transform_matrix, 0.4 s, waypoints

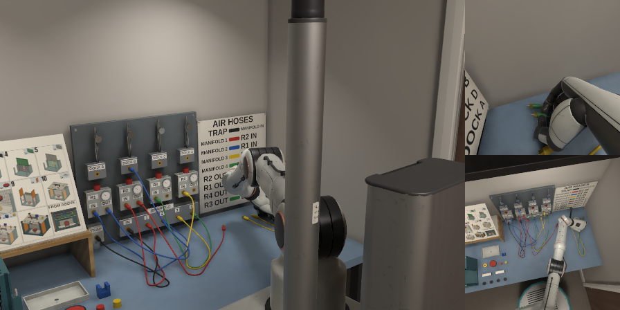R 749 -563 -1, 44 -38 -81, -65 -76 0, 0, tips 25 52 155, 26 79 156, 10 62 93, -14 58 83, -30 58 75. Base. Camera -507 652 689, 75 -61 -25, -63 -77 -1
matrix: 0.613 -0.654 0.443 0.749 -0.534 -0.756 -0.378 -0.563 0.582 -0.005 -0.813 -0.001; gripper: 0.000; thumb: 0.025 0.052 0.155; index: 0.026 0.079 0.156; middle: 0.010 0.062 0.093; ring: -0.014 0.058 0.083; little: -0.030 0.058 0.075
base: 0.000 0.000 0.000

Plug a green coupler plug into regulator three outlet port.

matrix: 0.613 -0.654 0.444 0.749 -0.534 -0.757 -0.377 -0.562 0.582 -0.006 -0.813 0.002; thumb: 0.026 0.064 0.149; index: 0.028 0.069 0.150; middle: 0.010 0.064 0.090; ring: -0.015 0.059 0.081; little: -0.030 0.059 0.073
